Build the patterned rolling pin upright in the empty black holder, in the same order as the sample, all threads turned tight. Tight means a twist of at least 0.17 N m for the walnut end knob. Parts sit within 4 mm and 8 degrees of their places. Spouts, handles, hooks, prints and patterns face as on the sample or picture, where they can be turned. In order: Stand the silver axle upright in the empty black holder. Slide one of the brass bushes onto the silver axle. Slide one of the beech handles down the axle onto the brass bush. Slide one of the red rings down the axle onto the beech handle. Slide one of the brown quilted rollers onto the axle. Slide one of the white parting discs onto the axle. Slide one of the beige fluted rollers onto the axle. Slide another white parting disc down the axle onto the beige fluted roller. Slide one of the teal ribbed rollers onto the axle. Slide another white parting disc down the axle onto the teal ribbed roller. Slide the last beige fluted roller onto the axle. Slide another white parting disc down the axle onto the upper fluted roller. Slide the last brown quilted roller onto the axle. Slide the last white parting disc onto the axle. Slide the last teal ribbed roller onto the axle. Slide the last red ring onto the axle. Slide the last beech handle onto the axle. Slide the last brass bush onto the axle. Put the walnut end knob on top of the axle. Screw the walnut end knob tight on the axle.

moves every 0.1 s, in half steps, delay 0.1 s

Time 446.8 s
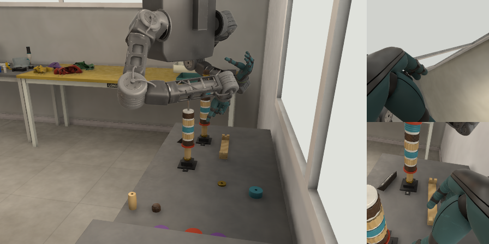C520 R535608565464592518548502588035t515512625i515579626m506544573r490540565e458565509 L564550613433437461433529568096t515512623i521394624m504394625r487393622e518569708

R522528463500534500500
R525530461501536498500
R525532461501536498500e477496500
R526532457498534499500
R529534454498534499500
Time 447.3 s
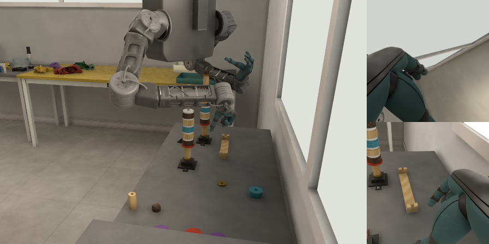C520 R541617555472592528574502568043t515507625i515587626m506544574r490540566e452564510 L564550613433437461433529568096t515512623i521394624m504394625r487393622e518569708

R531536454501534498500
R531540452501536498500
R532540451501536498500
R534540449498534499500
R534540449498534499500
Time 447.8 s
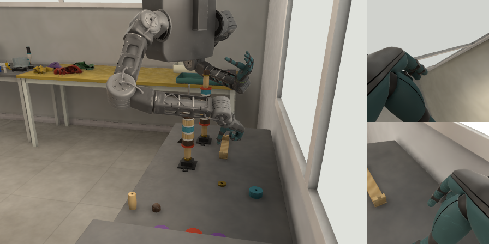C520 R550627542483592536592501540043t515506625i515587626m506544574r490540566e450566512 L564550613433437461433529568096t515512623i521394624m504394625r487393622e518569708

R532538451499536498500
R529538452501536498500
R529538452500534500500
R531536454498534499500
R528536456499534498500
